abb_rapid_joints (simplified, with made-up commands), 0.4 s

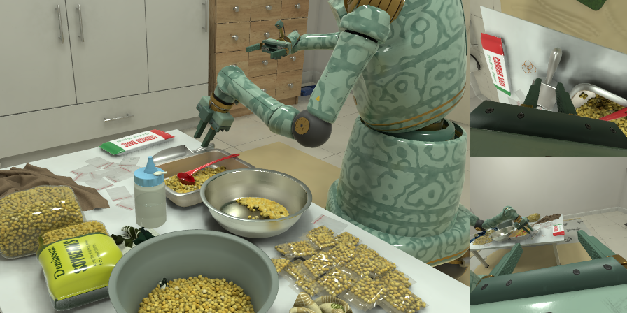R joints -8 45 35 95 -63 87 -123, 470 -428 243, 59 80 -7, 81 -59 2, 110. L joints 47 13 -41 102 160 99 -119, 609 74 69, 42 -13 -90, -66 63 -40, 30. Torso joints 20. Camera 393 1298 559, 9 -91 -40, -99 -11 3
T_ROB_R: MoveAbsJ [-7.7,45.1,34.8,94.8,-62.9,87.3,-123.4], v10, fine, tool0;
T_ROB_R: g_MoveTo 110.0;
T_ROB_L: MoveAbsJ [46.9,12.6,-40.7,101.6,159.7,98.7,-118.6], v10, fine, tool0;
T_ROB_L: g_MoveTo 30.0;
Set_torso [19.8];

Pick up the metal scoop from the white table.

T_ROB_R: MoveAbsJ [-7.8,45.1,35.0,94.9,-62.8,87.3,-123.3], v10, fine, tool0;
T_ROB_L: MoveAbsJ [42.2,3.4,-30.7,91.0,156.8,88.1,-125.7], v150, fine, tool0;
